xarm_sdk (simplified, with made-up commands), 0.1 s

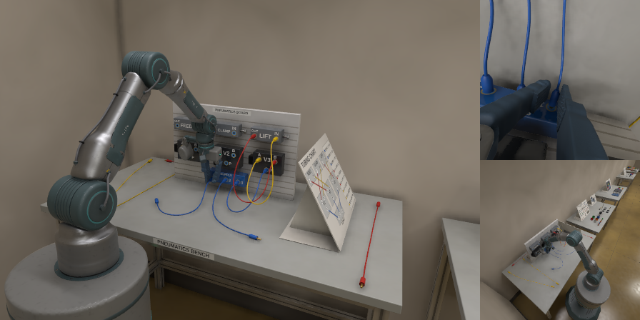R 647 7 56, 17 1 -99, -7 100 0, 18. Base. Camera -523 -722 593, 85 43 -31, 46 -89 3
arm.set_servo_cartesian([647.2, 7.0, 55.7, 180.0, 9.6, -176.0])
arm.set_gripper_position(170)
base.move(0.0, 0.0, 0.0)

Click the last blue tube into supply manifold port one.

arm.set_servo_cartesian([647.0, 6.9, 54.8, 180.0, 10.1, -176.0])
arm.set_gripper_position(239)
base.move(0.0, 0.2, 0.0)
